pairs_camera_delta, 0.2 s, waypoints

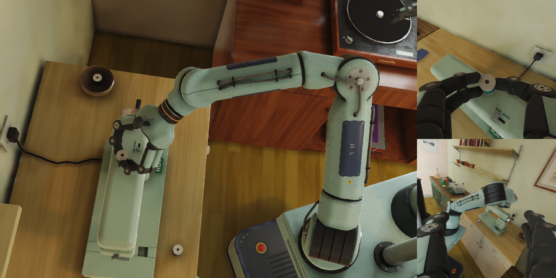R 514 -230 1111, -80 58 -15, -60 -80 4, 152, tips 0 -92 177, 15 90 178, -15 90 178. L -221 52 1159, -70 62 37, -55 -79 28, 21, tips 0 24 158, 15 -19 159, -15 -19 160. Camera 1429, 15 -40 -91

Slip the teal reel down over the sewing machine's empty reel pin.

R: position x=+0 y=+0 z=+0 | L: position x=-1 y=+2 z=+5 rotation rx=+0.0 ry=+0.0 rz=+0.0 grip=-15 thumb thumb_x=+0 thumb_y=-6 thumb_z=-2 index index_x=+0 index_y=+5 index_z=-2 middle middle_x=+0 middle_y=+6 middle_z=-3
